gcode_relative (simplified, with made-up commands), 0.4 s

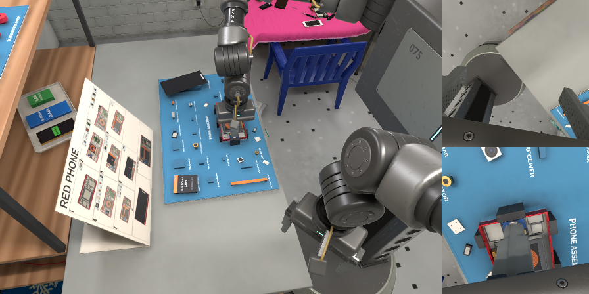R 429 -270 49, 0 0 -100, 100 -7 0, 0. L 401 189 245, 0 0 -100, 59 -81 0, 110. Base. Camera 623 349 836, -14 -58 -80, -97 23 0

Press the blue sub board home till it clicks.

T1 G91 G1 X0.3 Y0.2 Z-4.9 A0.0 B0.0 C0.0 S0.1
